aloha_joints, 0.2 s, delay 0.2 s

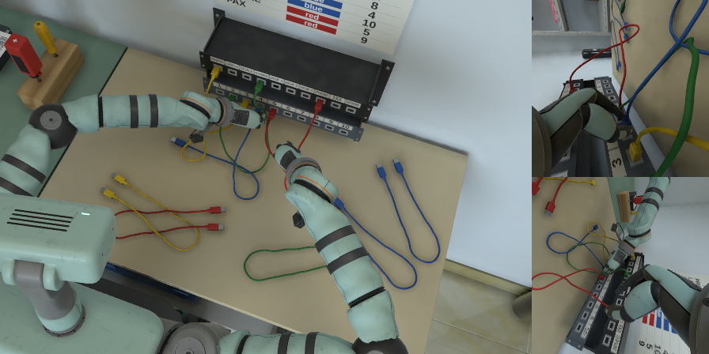R joints 116 101 -86 122 106 -50 -17, 532 -274 244, 63 -24 -74, 35 94 0, 14, tips 13 21 105, 13 58 106, 5 37 62. L joints 110 24 -92 64 86 -26 -18, 676 -128 104, 70 -4 -71, 1 100 -5, 4, tips 12 -27 104, 13 -50 105, 6 -37 54. Torso joints 176. Base. Camera 23 -345 1219, 41 11 -91, 33 -94 3
[1.915, 0.415, -1.612, 1.121, 1.499, -0.460, -0.321, 0.05, 0.012, -0.027, 0.104, 0.013, -0.050, 0.105, 0.006, -0.037, 0.054, 2.033, 1.766, -1.502, 2.127, 1.846, -0.867, -0.301, 0.17, 0.013, 0.021, 0.105, 0.013, 0.058, 0.106, 0.005, 0.037, 0.062, 0.176, 0.000, 0.000, 0.000]

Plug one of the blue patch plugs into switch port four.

[1.906, 0.401, -1.602, 1.086, 1.539, -0.462, -0.377, 0.00, 0.014, -0.036, 0.102, 0.015, -0.041, 0.103, 0.006, -0.037, 0.055, 2.031, 1.763, -1.503, 2.123, 1.846, -0.866, -0.303, 0.17, 0.014, 0.020, 0.105, 0.013, 0.058, 0.106, 0.005, 0.037, 0.062, 0.176, 0.000, 0.000, 0.000]
